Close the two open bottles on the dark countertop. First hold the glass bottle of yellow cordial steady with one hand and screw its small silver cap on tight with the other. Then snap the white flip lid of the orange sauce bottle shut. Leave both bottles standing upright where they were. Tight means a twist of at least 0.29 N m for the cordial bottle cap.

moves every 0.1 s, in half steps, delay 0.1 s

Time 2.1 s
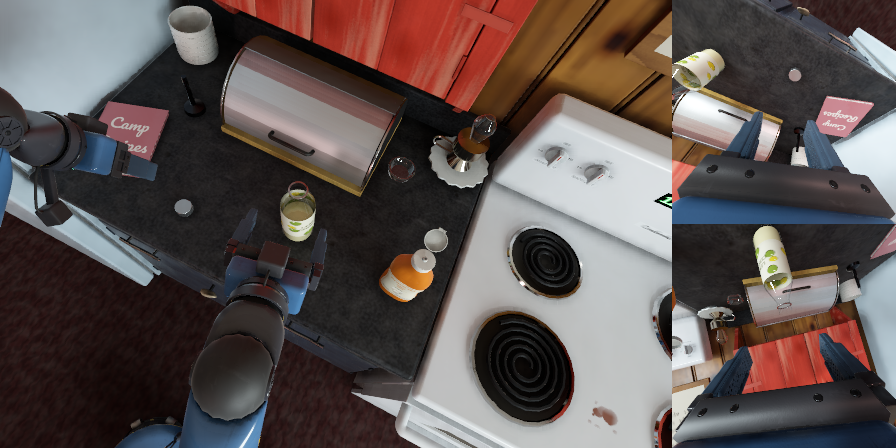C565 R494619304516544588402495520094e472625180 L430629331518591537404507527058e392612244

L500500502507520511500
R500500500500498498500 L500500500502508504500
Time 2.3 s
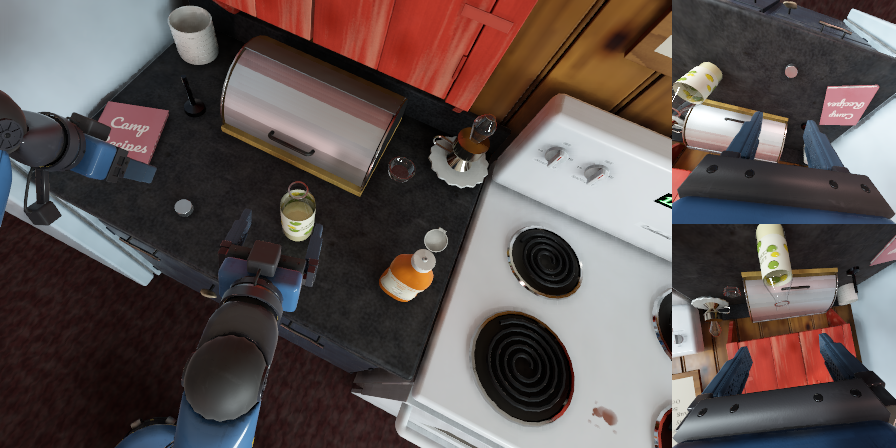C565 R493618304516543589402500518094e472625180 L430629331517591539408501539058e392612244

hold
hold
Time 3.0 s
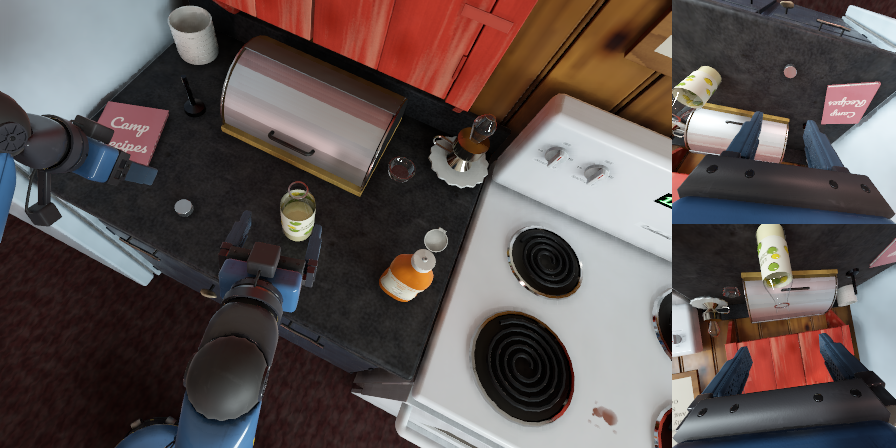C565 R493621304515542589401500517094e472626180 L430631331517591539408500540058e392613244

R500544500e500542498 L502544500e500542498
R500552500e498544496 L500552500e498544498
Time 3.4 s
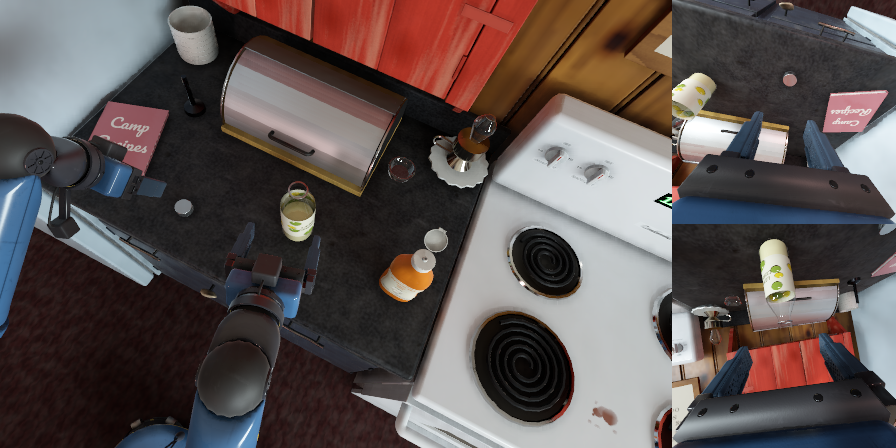C565 R493631304515543589401500517094e472635179 L430642331517591538408500540058e391622243

R500538500e500540500 L500536500e500540500
R500538500e500540500 L500540500e500540500
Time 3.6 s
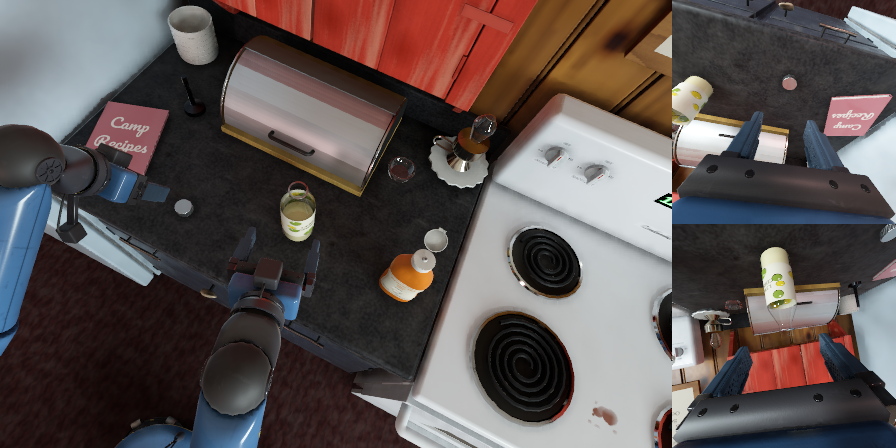C565 R493636305515542589401500517094e472640179 L430646332517591539408500540058e391627243

R500540500e500540500 L500540500e500540500
R500540500e500540498 L500540500e500540500
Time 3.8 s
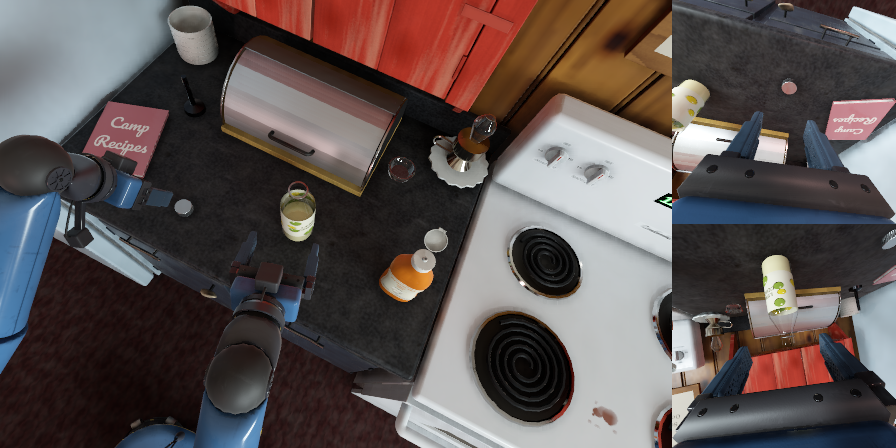C565 R493640305515542589401500517094e472644179 L430651332517591539408500540058e391631243

R500540498e500540498 L498538498e500540500
R500538498e500540500 L498536498e500540500
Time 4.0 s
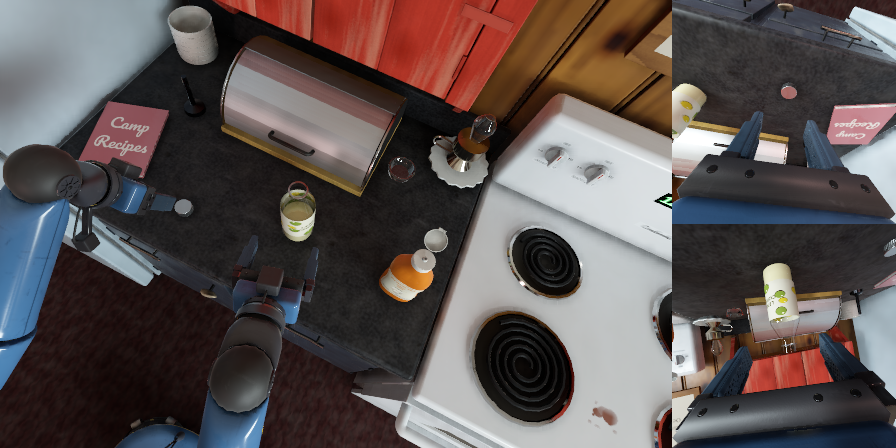C565 R493645305515542589401500517094e472649179 L430655332517591539408500540058e391636243

R500536500e500540500 L500538500e500540500
R500536500e500540500 L500538500e500540502
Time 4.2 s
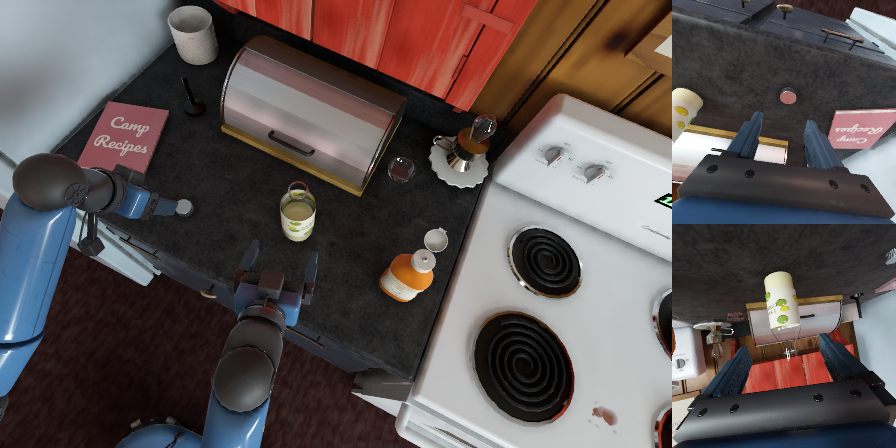C565 R493649304515542589401500517094e472653179 L430659331517591539408500540058e391640243

R498540500e500542500 L500540500e500540500
R498538500e500542500 L500536500e500540502
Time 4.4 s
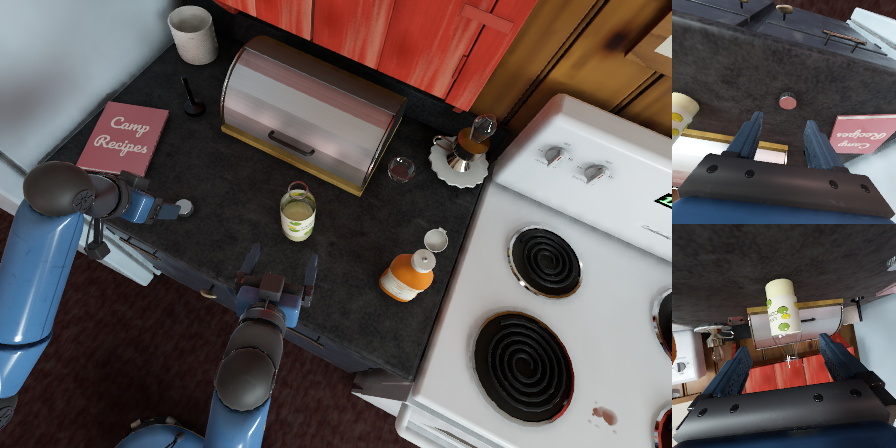C565 R493653305515542589401500517094e472658179 L430664331517591539408500540058e391644243

R500528500e500540504 L500528500e502538504
R500514500e500526504 L500514500e502524504
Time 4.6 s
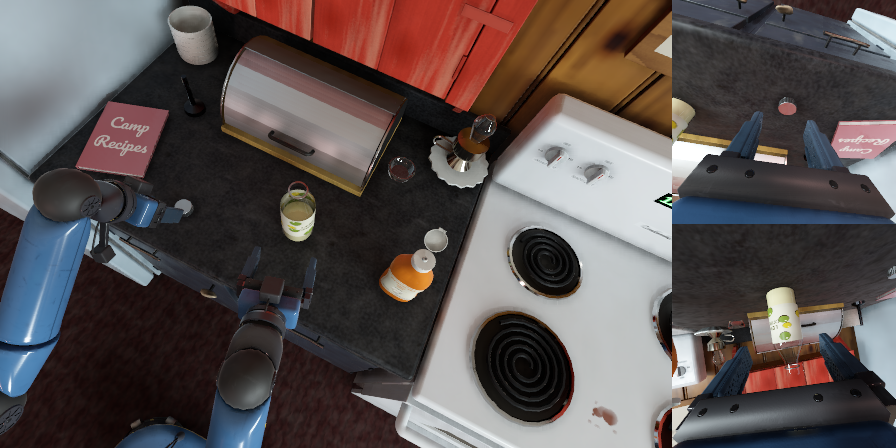C565 R493657305515543589401500517094e471662179 L430668332517591539408500540058e391649243

hold
R500498498
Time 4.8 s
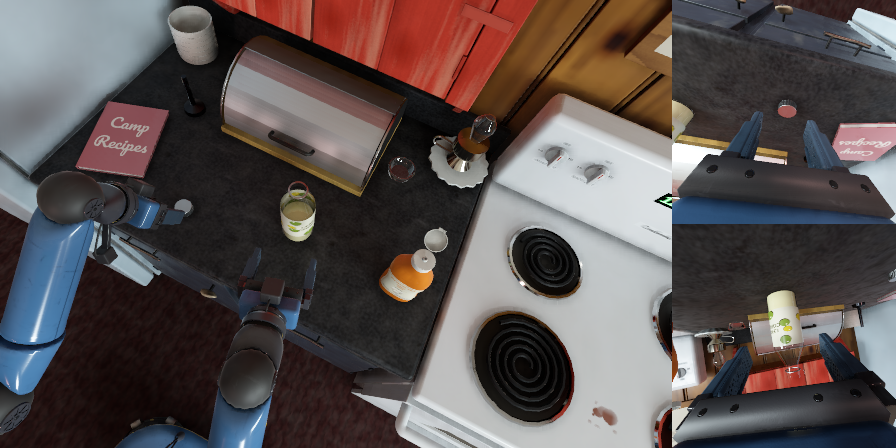C565 R493658305515542589401500517094e472666180 L430669332517591539408500540058e392652244

hold
hold
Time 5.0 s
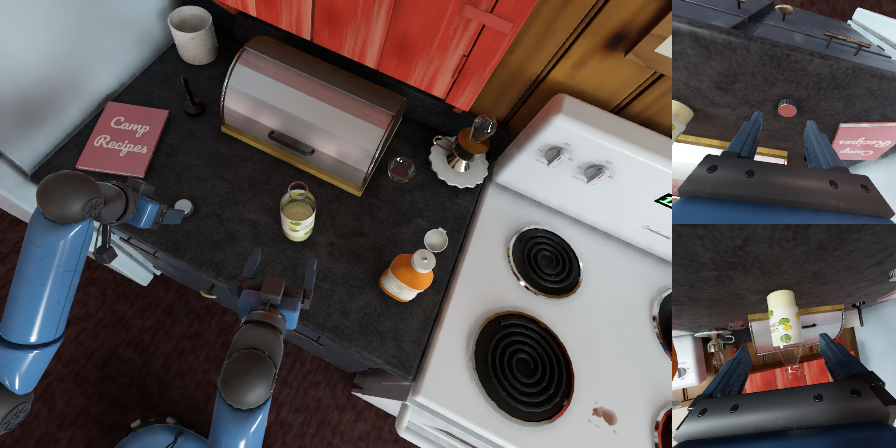C565 R493658304515542589401500517094e472665180 L430669332517591539408500540058e392652244

hold
R502506516 L503514510
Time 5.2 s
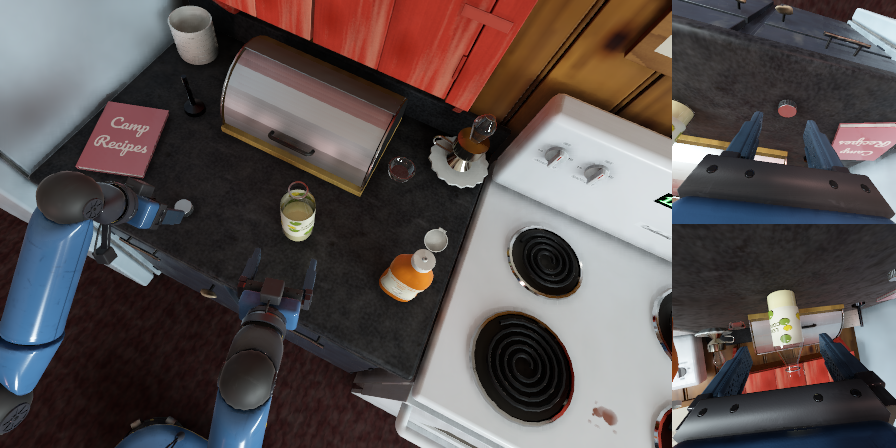C565 R493658304515542589401500517094e472665180 L430669332517591539408500540058e392652244

R504512537 L506528523
R508518561502502500500 L508542537500498500500
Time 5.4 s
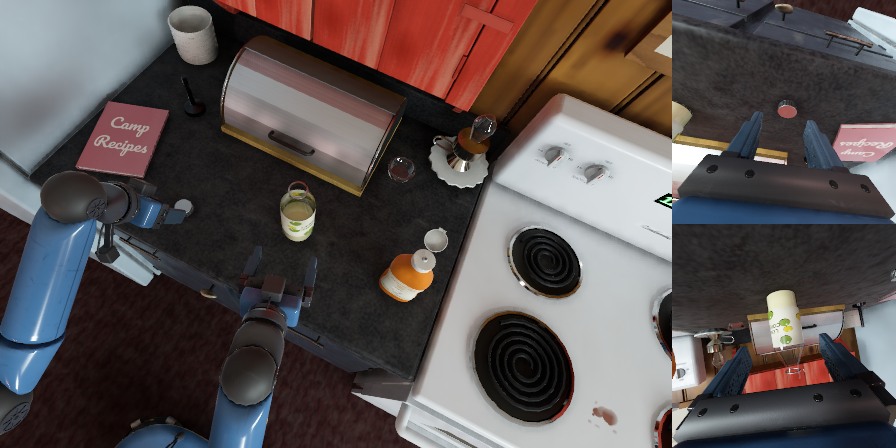C565 R494659307515542589401500517094e472665181 L431671333517591539408500540058e392652244

R512524580 L509552547
R513522584 L510554541
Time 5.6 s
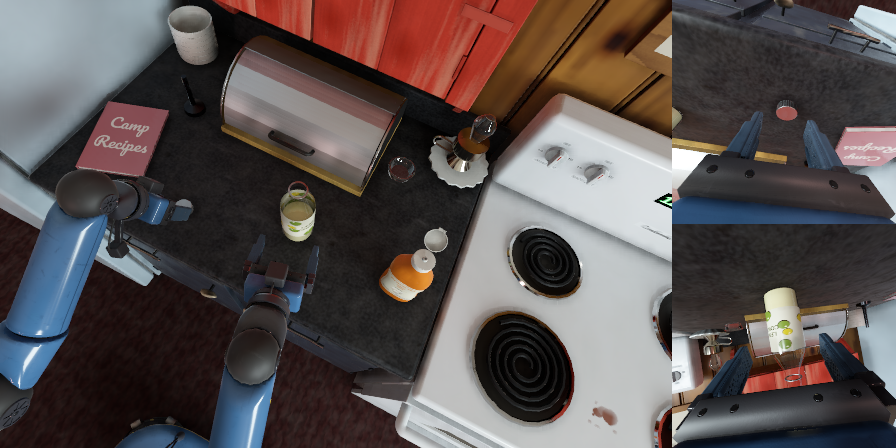C565 R495661314516542589402500518094e472663185 L432676338517591539408500539058e392650246

R512518576 L507548529
R511512566 L504534519
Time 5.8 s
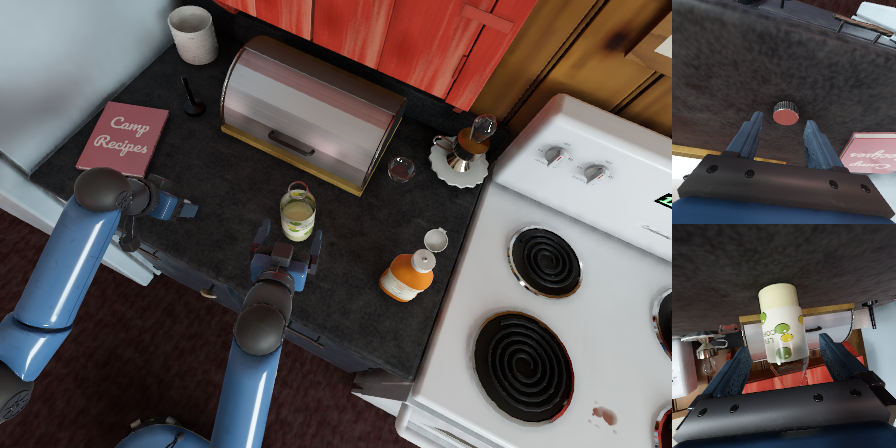C565 R496664324516542589402500518094e474658193 L433682342516591538408500539058e393648248

R510504557 L503524510
R507500545 L502512504
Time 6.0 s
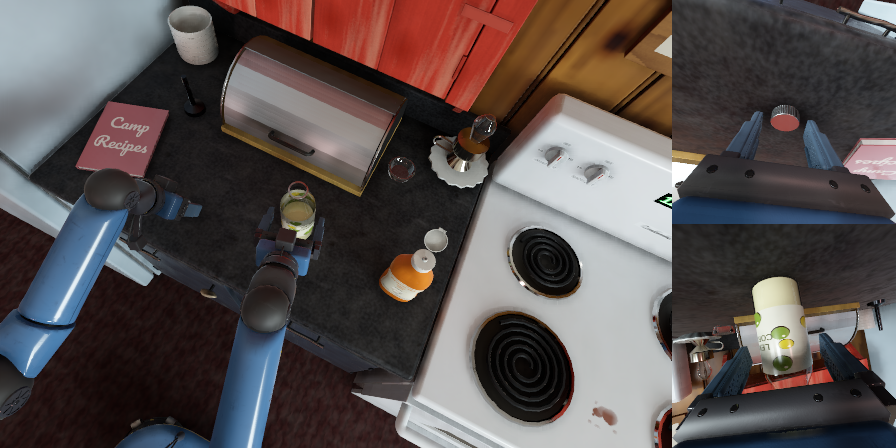C565 R497665331516542589402500518094e475654199 L433686344516591538408500539058e393647249

R507502533
R504502517
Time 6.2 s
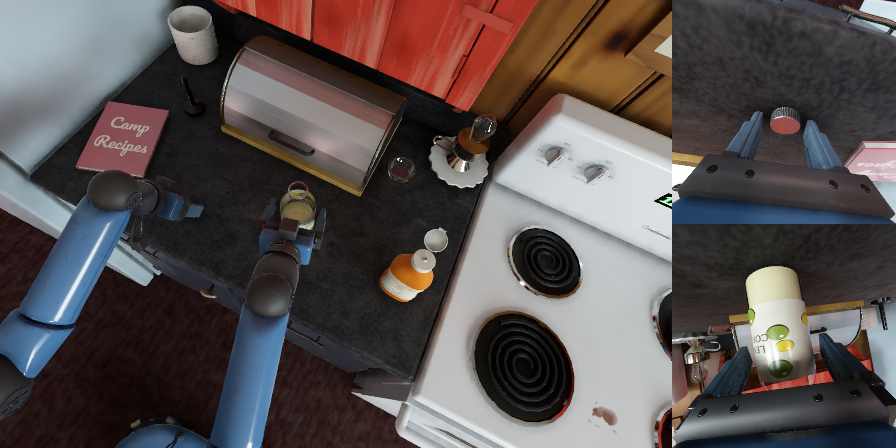C565 R498665336516542589402500518094e475649204 L433687344517591539408500539058e393647249

R502500504
R500498500500500502500
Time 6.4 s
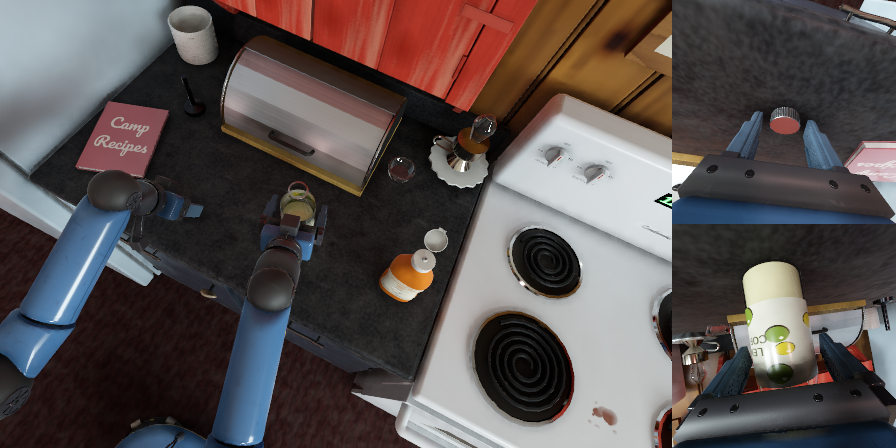C565 R499666337516542589402500518094e476647206 L433687344517591539408500539058e393647249

R498498498500500502460
R500498498500500500460
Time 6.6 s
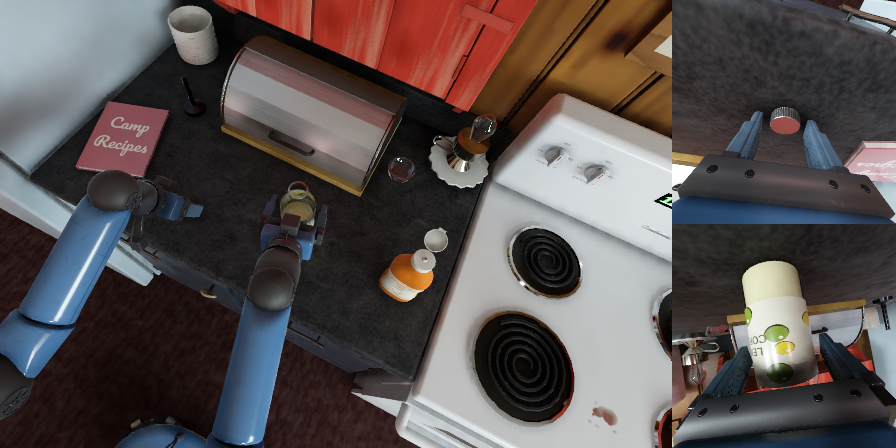C565 R499665337516542589402499518094e476647206 L433687344517591539408500539058e393647249

R500500500500500500460
R500500502500500500460
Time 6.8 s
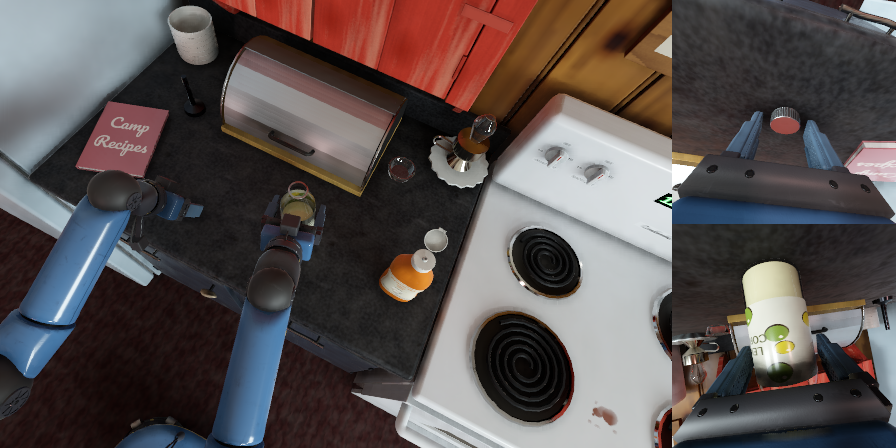C565 R499665337516542589402499518080e476647206 L433687344517591539408500539058e393647249

R500500500500500500460
R500500500500500500490
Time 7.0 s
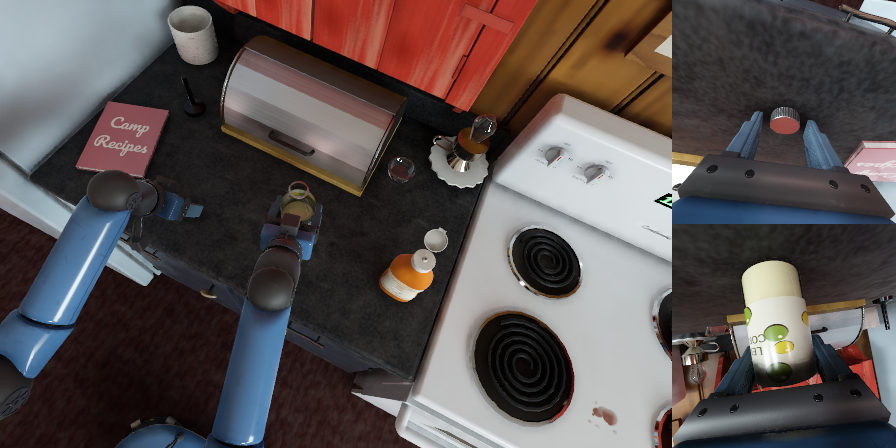C565 R498665337516542589402500518073e476647206 L433687344517591539408500539058e393647249

R500500500500500500490
R500500500500500500490
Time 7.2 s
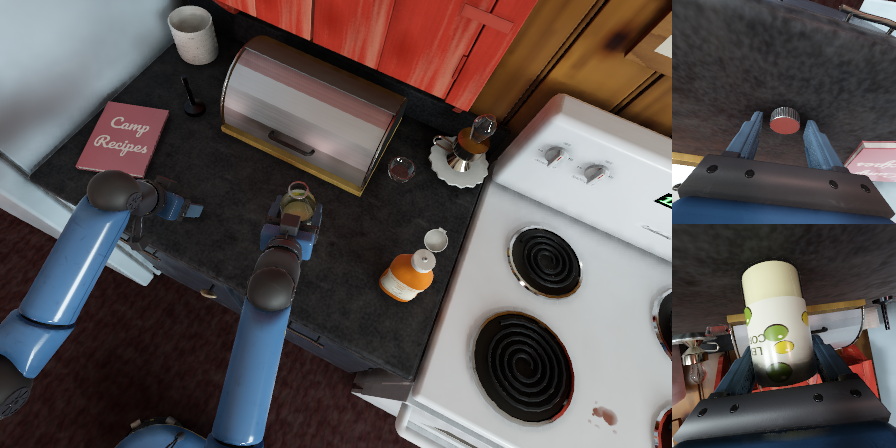C565 R498665337516542589402500518073e476647206 L433687344517591539408500539058e393647249

hold
hold
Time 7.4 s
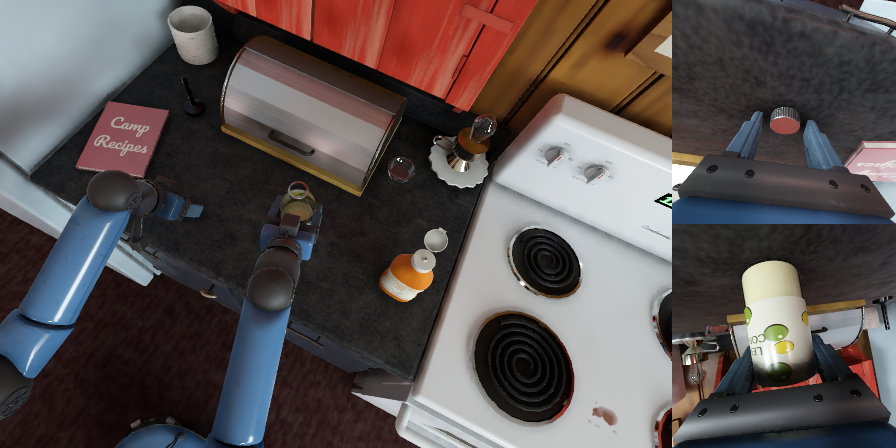C565 R498665337516542589402500518073e476647206 L433687344517591539408500539058e393647249

hold
hold
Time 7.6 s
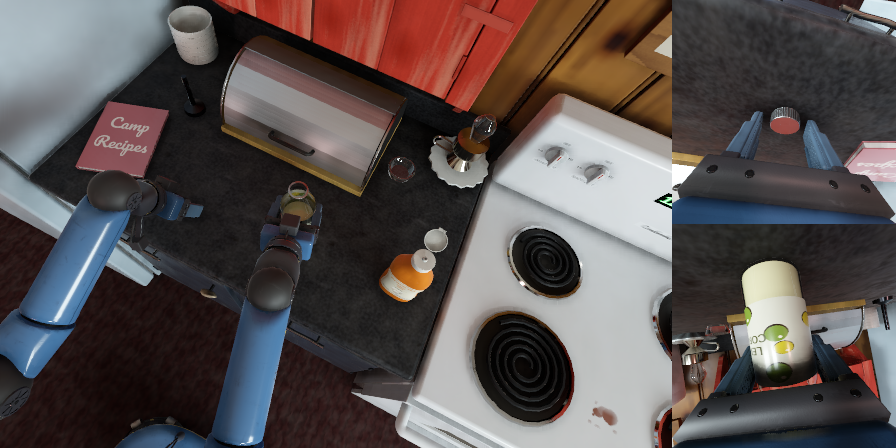C565 R498665337516542589402500518073e476647206 L433687344517591539408500539058e393647249

hold
L500500500500500500460
L500500500500500500460
L500500500500500500460
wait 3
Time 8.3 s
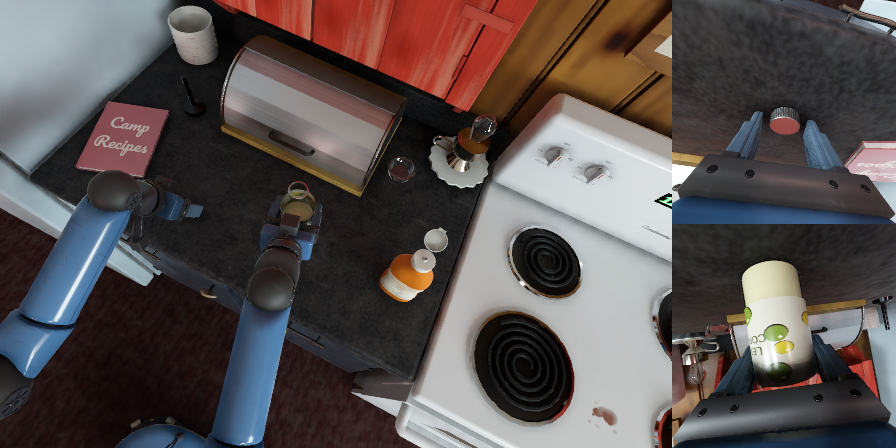C565 R498665337516542589402500518073e476647206 L433687344517591539408500539058e393647249

hold
L500498500500500500460
